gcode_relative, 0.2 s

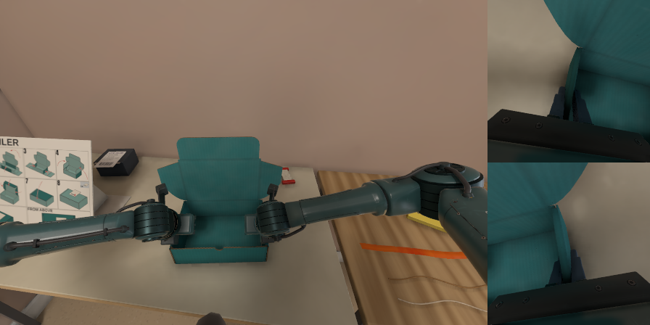R 467 -121 25, 51 -5 -86, -11 -99 0, 9. L 490 115 42, 54 -7 -84, -11 -99 1, 15. Base. Camera 115 -13 526, 81 -12 -58, -14 -99 0

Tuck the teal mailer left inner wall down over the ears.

T1 G91 G1 X0.0 Y0.0 Z0.0 A0.0 B0.0 C0.0 S6.8
T2 G91 G1 X0.0 Y0.0 Z0.0 A0.0 B0.0 C0.0 S13.4
